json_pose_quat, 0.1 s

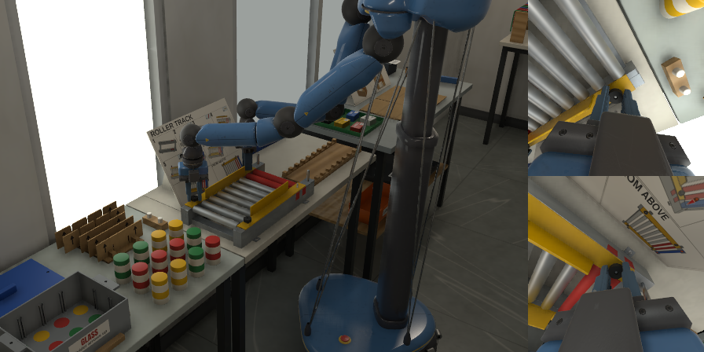R 460 -121 84, 0 0 -100, 22 -98 0, 23. L 637 116 85, 0 0 -100, 99 15 0, 25. Base. Camera 454 1847 1081, -3 -88 -47, -100 2 2
{"right": {"position": [0.460, -0.121, 0.084], "rotation": [0.001, -0.994, -0.110, 0.001], "gripper": 0.023}, "left": {"position": [0.637, 0.116, 0.085], "rotation": [0.000, -0.654, -0.757, -0.001], "gripper": 0.025}, "base": [0.000, 0.000, 0.000]}

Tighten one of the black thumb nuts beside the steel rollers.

{"right": {"position": [0.461, -0.121, 0.083], "rotation": [-0.003, -0.992, 0.126, 0.001], "gripper": 0.000}, "left": {"position": [0.636, 0.115, 0.083], "rotation": [0.000, -0.820, -0.573, -0.001], "gripper": 0.013}}
